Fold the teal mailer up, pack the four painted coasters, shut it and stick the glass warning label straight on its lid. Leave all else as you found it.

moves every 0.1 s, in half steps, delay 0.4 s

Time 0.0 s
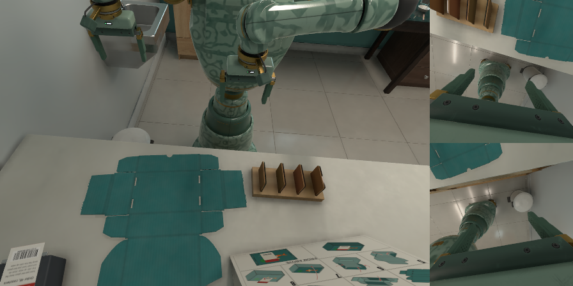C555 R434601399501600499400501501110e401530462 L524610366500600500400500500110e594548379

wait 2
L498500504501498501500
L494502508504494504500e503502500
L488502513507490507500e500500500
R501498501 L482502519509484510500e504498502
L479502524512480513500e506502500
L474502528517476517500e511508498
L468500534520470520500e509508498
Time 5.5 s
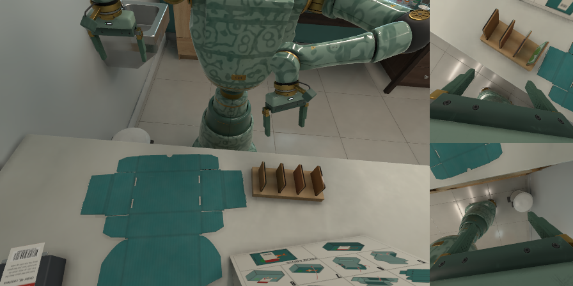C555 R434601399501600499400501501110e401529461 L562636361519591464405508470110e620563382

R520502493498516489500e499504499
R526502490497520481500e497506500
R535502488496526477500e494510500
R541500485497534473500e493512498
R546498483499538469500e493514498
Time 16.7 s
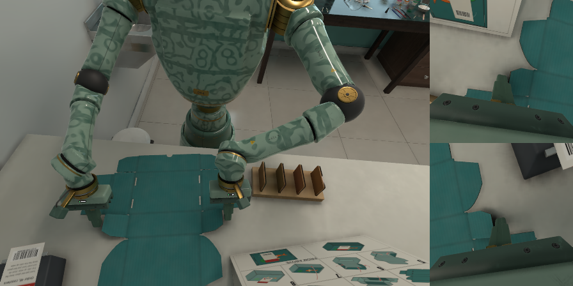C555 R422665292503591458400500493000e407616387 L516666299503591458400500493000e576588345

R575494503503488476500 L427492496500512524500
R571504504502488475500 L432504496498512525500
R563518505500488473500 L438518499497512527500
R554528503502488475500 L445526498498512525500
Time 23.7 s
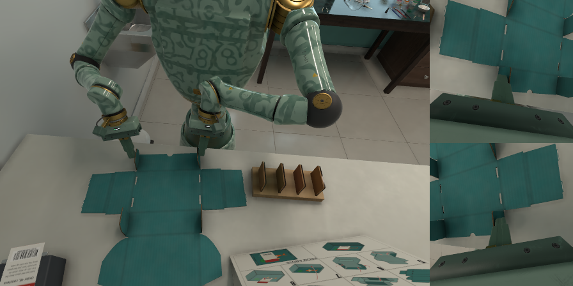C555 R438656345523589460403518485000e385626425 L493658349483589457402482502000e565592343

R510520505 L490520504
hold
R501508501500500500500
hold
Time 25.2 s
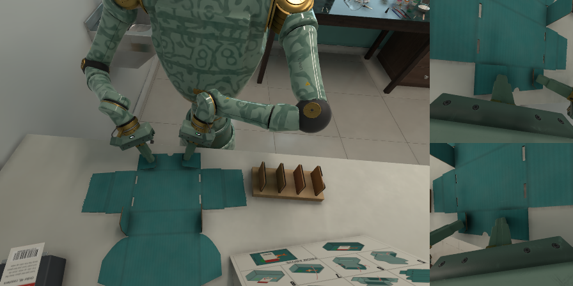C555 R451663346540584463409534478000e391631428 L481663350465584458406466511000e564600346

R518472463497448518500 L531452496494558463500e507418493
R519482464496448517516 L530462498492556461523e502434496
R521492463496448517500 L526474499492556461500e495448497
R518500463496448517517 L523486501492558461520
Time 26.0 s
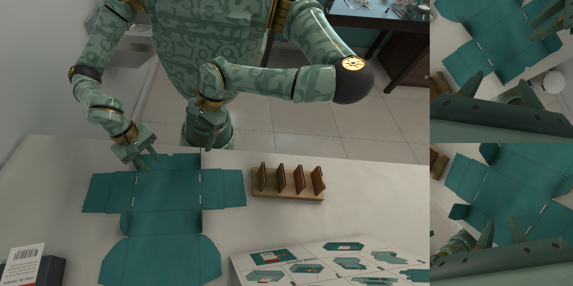C555 R459647331538591485436514424045e397619398 L492638348480593470430508571090e568569341

R508542482495448518500 L496564504495546470500
R508548488496450517510 L496584504496534477500
R505548493496458514500 L499584499498518489500
R502540496497470511500 L499568496497506497500
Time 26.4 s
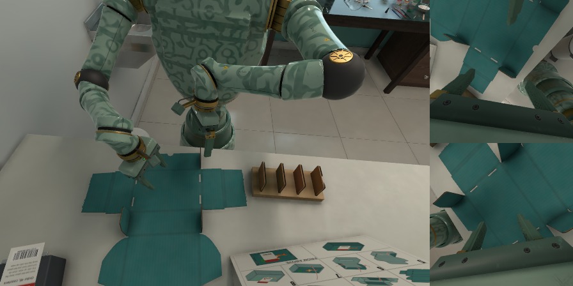C555 R462652325530595496469505405081e406616388 L494642349495596471470526592110e561565340

R501524499497484505500 L500538497
L501512501
L501500501
hold
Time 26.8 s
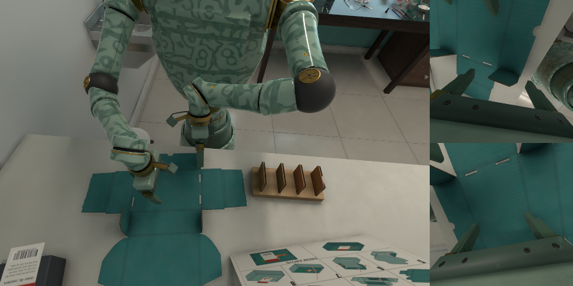C555 R464662322519598502502501400098e415616383 L494659349502595469494531595110e552575340

hold
hold
hold
hold
R505514503
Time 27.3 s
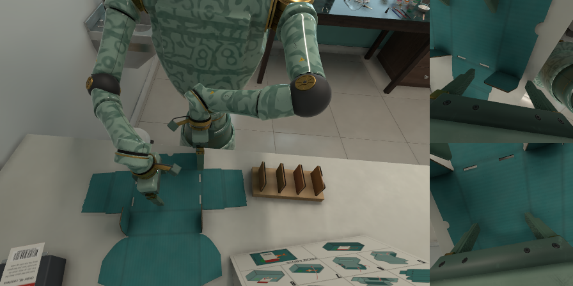C555 R464664322518598501506500400098e417616383 L494662349502595469494531595110e552578340

R508528503 L500500500
R507530505 L500506494
R501524501 L499512487
R500518503 L500510484
R500518503501500501500 L500502484
L501480486
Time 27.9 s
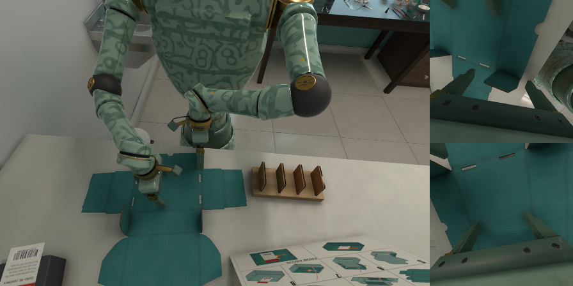C555 R465667322518598501506500400098e418617384 L494662349502595469494531595110e552579340

L501458483
L502450475
L502450466
L503456452
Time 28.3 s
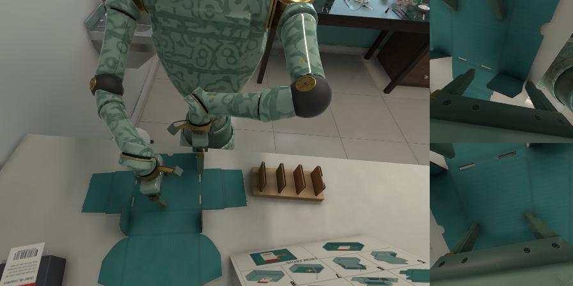C555 R465668322517598500506499400097e418618384 L494664346502595469494531595110e553580340

L503462444
L504472432500500500500
L504484427501500499500
L504498432501500499500
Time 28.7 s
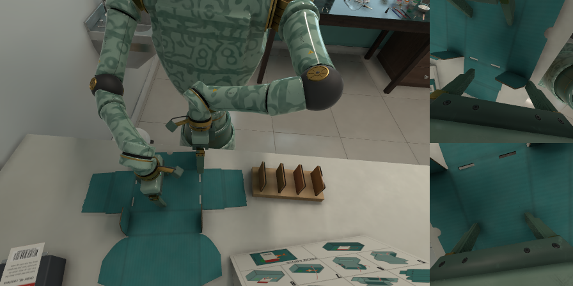C555 R465668322517599500506499400098e419618384 L494654342502595469494531595110e556573339

L504506441500500500500
L504512451500500500500
L503516458500500500500
L503516468
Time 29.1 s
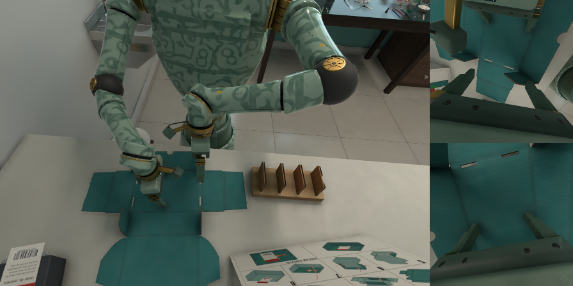C555 R465668322517599500506499400098e419618384 L495647330502596472494528596110e560569340

L503512476
L502484487
L502458487497500500500
L501462453506500500500
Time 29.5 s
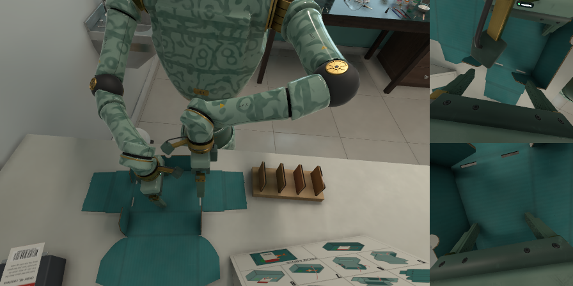C555 R465668322517599500506499400098e419618384 L495648321501597475494525597109e562571340

L502492415513498499500
L501546414520498501500
L500586433521498503500
L499596466517498501500
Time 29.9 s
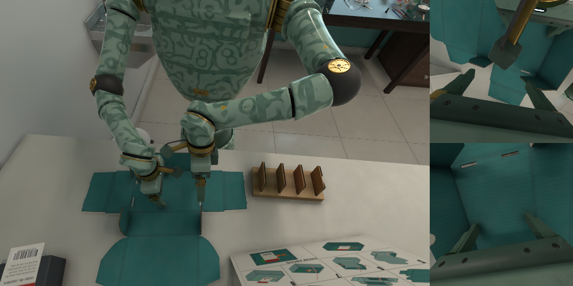C555 R465668322517599500506499400098e419618384 L496645318501597475494525597110e562569340

L499582493510498502500
L497548503504500502500
L499518501
hold
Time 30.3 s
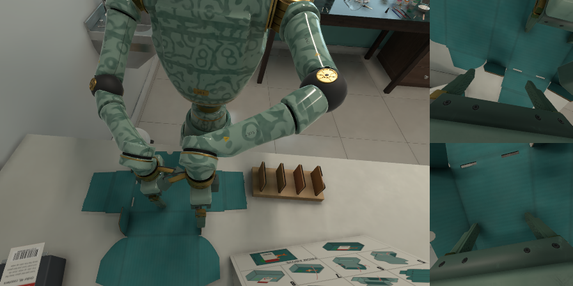C555 R465668322517599500506499400098e418618384 L496652301501599488493512599110e557577340

L501502499
hold
hold
hold
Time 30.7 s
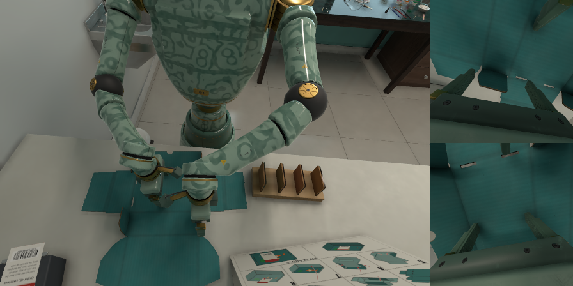C555 R465668322517599500506499400098e419618384 L496663301500600493492507599110e553585341

hold
hold
L497500497
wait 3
L499506508500502500500
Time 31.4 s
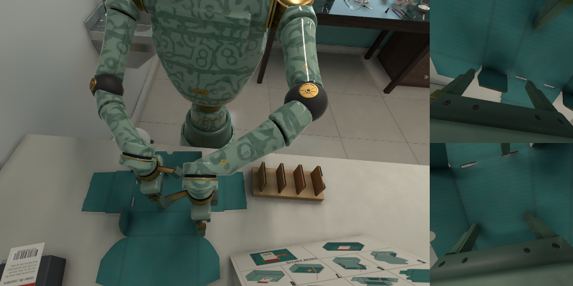C555 R465668322517599500506499400098e419618384 L496663301500600493492507599110e553585341

L500506518500504500500
L501490523503504500500
L499472523506502500500
L497466530508500501500
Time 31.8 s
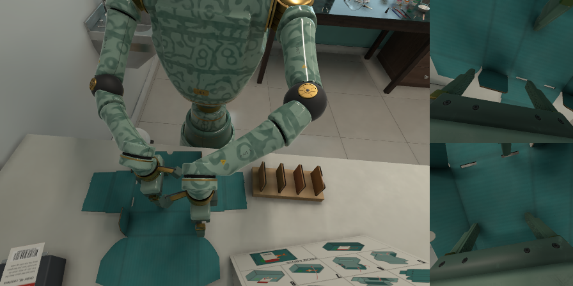C555 R465668322517599500506499400098e419618384 L496663300500600493492507599110e553585341

L498464537511500501500
L496464544514500501500
L496468549518500500500
L495476552518498500500
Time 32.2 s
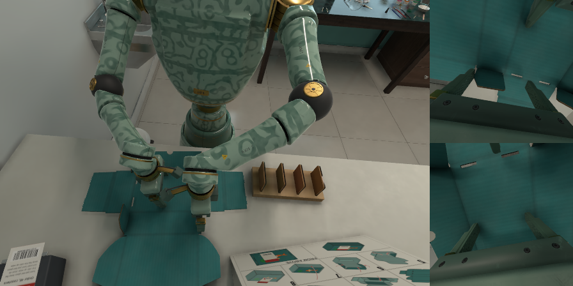C555 R465668322517599500506499400098e418618384 L496661304500600494494506600110e555583341

L495486555518498500500
L496492549518498500500
L496498544518496503500
L496502538515496502500
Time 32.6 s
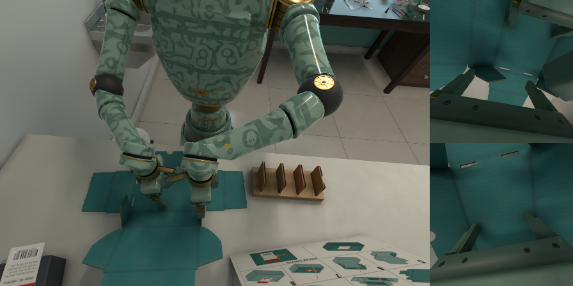C555 R465668322517599500506499400098e418618384 L496653312500600502494498600110e558579340

L497506532514496501500
L497508527
L499512523508498501500
L499516517
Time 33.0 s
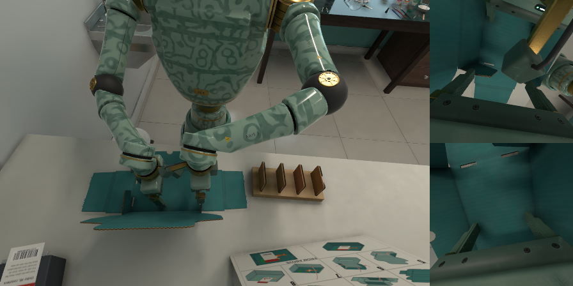C555 R465668322517599500506499400098e419618384 L495650322499599513491487599110e560577340

L499518508
L501516504
L501514501
hold
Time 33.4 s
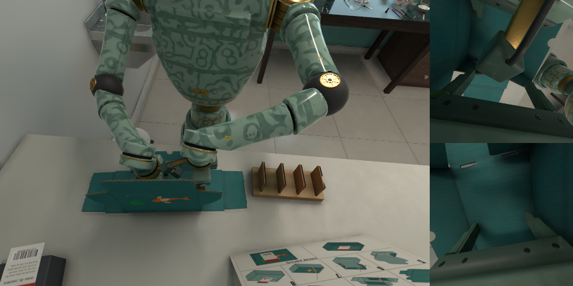C555 R465668322517599500506499400098e419618384 L494651328498598518489481598109e561578340

hold
hold
hold
hold
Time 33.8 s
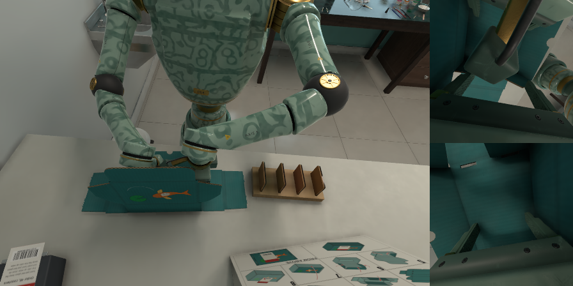C555 R465668322517599500506499400098e419618384 L494652329497598518489482598109e561579340

R498484504
R495450510500500500494
R479418527494500502500
R459412553493502507460
R446422578488504511460
R442442591485504513460
R436470602485502513460e408494568
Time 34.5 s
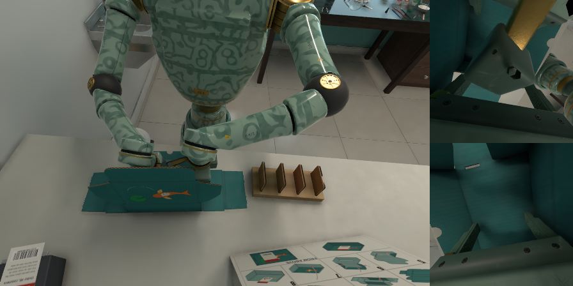C555 R465664323517599500506499400097e416617384 L494652329497598518489482598108e561579340

R430500599485502513476e419506583
R432536571488502511500e442520586
R443556535494502508500e470528572
R468534497502500506500
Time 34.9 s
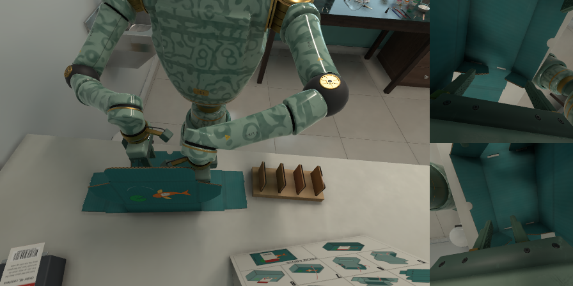C555 R454647338510599489504489401024e397613391 L494652329497598518489482598108e561579340

R491500468511500503500
R500484452518500503500
R502484448523500501500
R500490446523500501500
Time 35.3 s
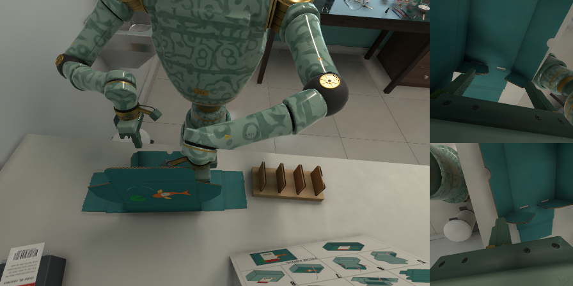C555 R441653353502598480504480402000e385617408 L494652329497598518489482598108e561579340

R502498448523500501500
R501506453523500501500
R501512462523500501500
R500518473517502501500 L501516504501502499500
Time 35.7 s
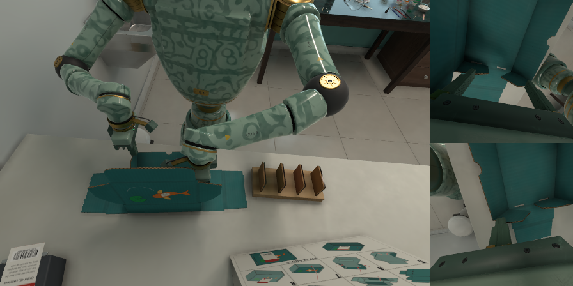C555 R440651345500600491504491400000e388613399 L494652329497598518489482598109e561579340

R500520484511502501500 L501520504496500498500e497500500
L501528504479500497500
L501536504466500495500
R500514503 L501530501475500496500
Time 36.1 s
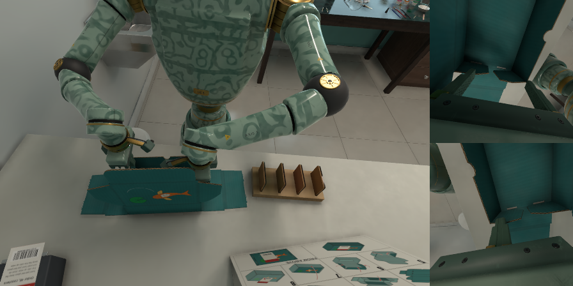C555 R440651335500600509505509400000e397607387 L494652329497598518489482598109e561579340

L501532499487500498495
L502534493
R499512499 L502534490493500498493
R499492499501500499500 L503534489
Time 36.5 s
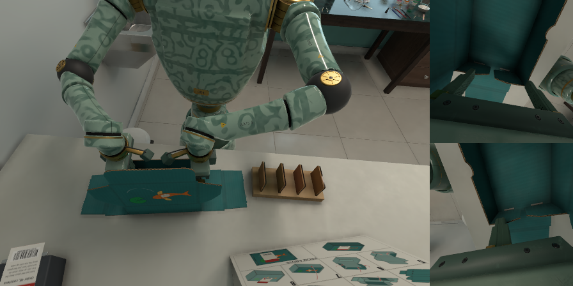C555 R440652333499599513504513401000e400606385 L494654329499600500489500599110e561576340

R499464499501500499512 L503534489490498498500
R495424491496500498500
R488396481489500497540e471442491
R478384463478500493529e470448497
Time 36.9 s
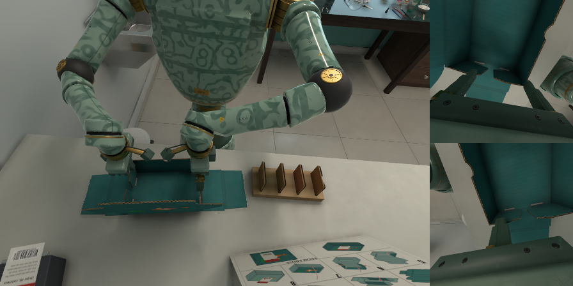C555 R440652333499599513504513401000e400606385 L494653330500600499490501599103e561575340

R472390447471500491506e476460500
R466408423468500491500
R466430402472500493500 L504532486
R475476402482500495500
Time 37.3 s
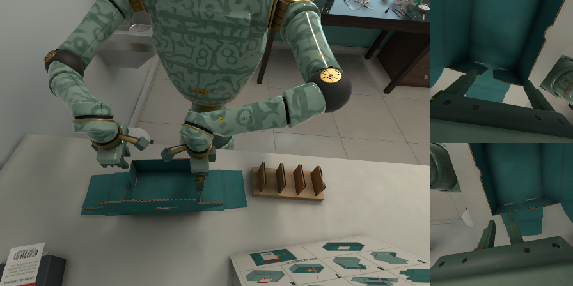C555 R439637332500600509504509401040e395598383 L494654330500600499490501599103e561576340

R486522418
R496558450
R501570477499500501460
R502550493499500501460
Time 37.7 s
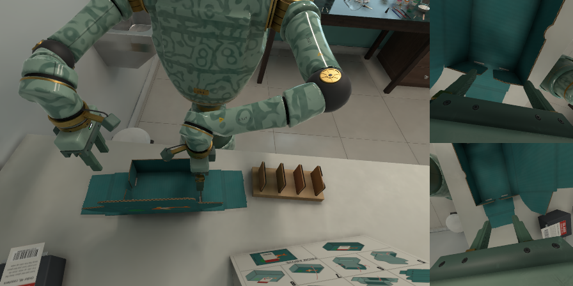C555 R433617317507599488504487401046e394591381 L494654330500600499490501599103e561576340

R500522497499500501460
R499506496500500500483
R500504494501496501500
R502502490501470504500
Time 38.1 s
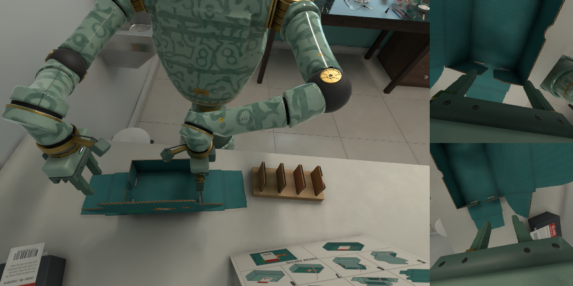C555 R431625306508598485504484401046e402596378 L494653330500600499490501599102e561575340

R504502483499442508500e523500487
R507500475501428510500
R512500471502430511500
R510500478499450508500
